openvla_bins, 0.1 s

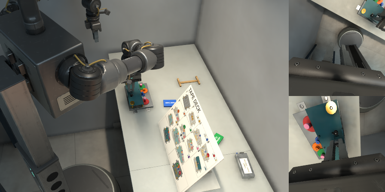R -76 -40 1645, -1 69 72, -98 13 -13, 11. L -264 -314 1577, -1 70 72, 39 66 -64, 19. Base. Camera 1231, 1 -70 -72

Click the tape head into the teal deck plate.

128 130 130 128 128 128 0 128 128 128 128 128 128 43 128 128 128
